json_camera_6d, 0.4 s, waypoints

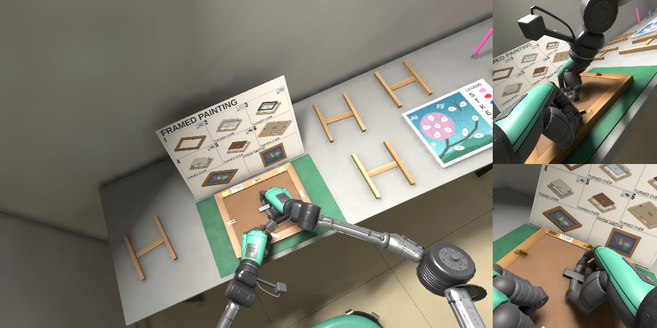R 64 150 1015, -26 47 84, -41 -84 35, 4, tips 19 34 104, 18 61 107, 6 45 62, -10 43 56, -22 42 51. L 72 227 961, 37 -3 93, 0 100 4, 0, tips 21 -44 80, 19 -40 122, 6 -44 74, -10 -40 67, -22 -38 60. Base. Camera 1009, -15 -39 -91
{"right": {"position": [0.064, 0.150, 1.015], "rotation": [-0.878, 0.253, -0.407, -0.406, -0.844, 0.350], "gripper": 0.004, "thumb": [0.019, 0.034, 0.104], "index": [0.018, 0.061, 0.107], "middle": [0.006, 0.045, 0.062], "ring": [-0.010, 0.043, 0.056], "little": [-0.022, 0.042, 0.051]}, "left": {"position": [0.072, 0.227, 0.961], "rotation": [0.927, 0.013, -0.374, 0.000, 0.999, 0.035], "gripper": 0.000, "thumb": [0.021, -0.044, 0.080], "index": [0.019, -0.040, 0.122], "middle": [0.006, -0.044, 0.074], "ring": [-0.010, -0.040, 0.067], "little": [-0.022, -0.038, 0.060]}, "base": [0.000, 0.000, 0.000]}

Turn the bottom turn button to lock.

{"right": {"position": [0.069, 0.161, 1.035], "rotation": [-0.885, 0.246, -0.394, -0.400, -0.836, 0.375], "gripper": 0.000, "thumb": [0.020, 0.049, 0.097], "index": [0.022, 0.041, 0.096], "middle": [0.006, 0.045, 0.062], "ring": [-0.010, 0.044, 0.056], "little": [-0.022, 0.041, 0.051]}, "left": {"position": [0.083, 0.211, 0.972], "rotation": [0.909, 0.113, -0.401, -0.092, 0.993, 0.071], "gripper": 0.000, "thumb": [0.021, -0.044, 0.080], "index": [0.017, -0.047, 0.124], "middle": [0.006, -0.043, 0.074], "ring": [-0.010, -0.040, 0.066], "little": [-0.022, -0.038, 0.060]}, "base": [0.000, 0.000, 0.000]}
